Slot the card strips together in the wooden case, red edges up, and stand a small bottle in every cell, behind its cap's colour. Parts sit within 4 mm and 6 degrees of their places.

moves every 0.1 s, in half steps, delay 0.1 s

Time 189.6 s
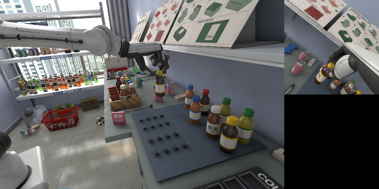C523 R512543408544587520579451537021t521545676i533585678m509588677r486560580l469560572e360499346

R446464551499508502500
R445470555498508504500
R441472560498508504500
R438472567499508502500
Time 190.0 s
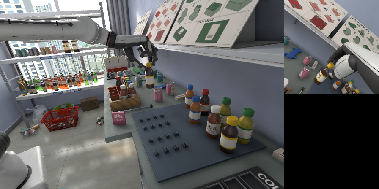C523 R500536419544588517582453532021t521545676i533585678m509588677r486560580l469560572e354499345

R433474572499508502500
R432480576499508502500
R429484577499508502500
R429488577498508504500
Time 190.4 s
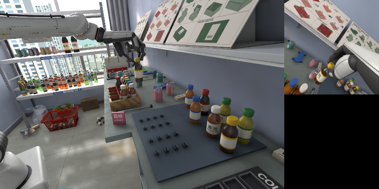C523 R486532435544589514584454527021t521545676i533585678m509588677r486560580l469560572e353499345

R431494578498508504500
R430498579498506504500
R431502578498506504500
R429502577501504503500
